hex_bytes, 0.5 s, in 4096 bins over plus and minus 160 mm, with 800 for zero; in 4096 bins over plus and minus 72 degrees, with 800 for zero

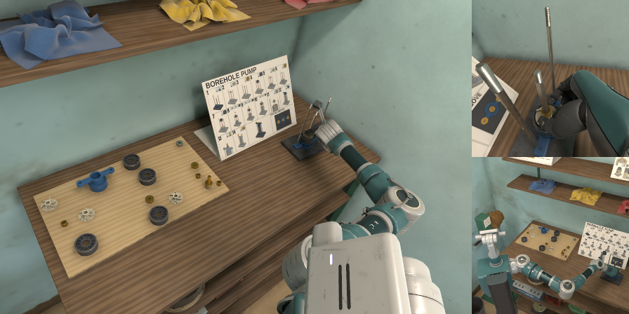R 393 791 929, -36 77 53, 83 0 56, 12, tips 15 28 125, 15 66 126, 7 42 73, -10 41 66, -22 39 59. Base. Camera 886, 8 72 69, 99 -12 0

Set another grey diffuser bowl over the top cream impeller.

A337F13FD800800800E038008008008008008007F480E80B800800800800800800800800800
